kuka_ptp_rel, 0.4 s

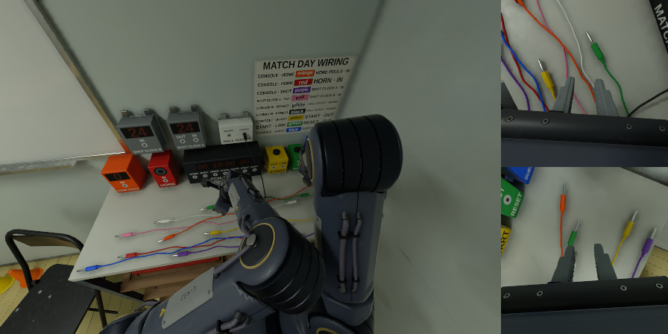R joints -46 36 -66 112 -11 30 59, 454 -343 156, 21 -36 -91, -88 -47 -2, 26. L joints -80 73 -67 104 29 45 72, 444 46 107, 26 34 -90, 88 -47 7, 27. Torso joints 572. Base. Camera 52 -14 727, 68 -11 -72, -16 -99 0

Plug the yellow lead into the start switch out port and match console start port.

R: PTP_REL {A1 10.08, A2 2.98, A3 -2.05, A4 4.65, A5 3.60, A6 -6.59, A7 4.28}
L: PTP_REL {A1 -2.28, A2 1.72, A3 -1.82, A4 3.14, A5 0.94, A6 7.54, A7 12.41}
